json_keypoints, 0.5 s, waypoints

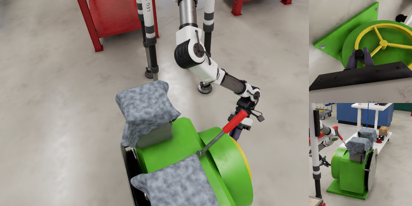R 687 61 248, 49 -50 -72, 84 6 54, 20. Camera 1166 -315 1159, -66 7 -75, 23 97 -11
{"arm": {"points": [628.3, 120.3, 333.5, 670.6, 59.6, 236.9, 703.9, 61.9, 258.2]}}

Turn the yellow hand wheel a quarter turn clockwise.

{"arm": {"points": [626.6, 123.3, 331.7, 652.7, 61.4, 225.1, 717.4, 66.0, 265.8]}}
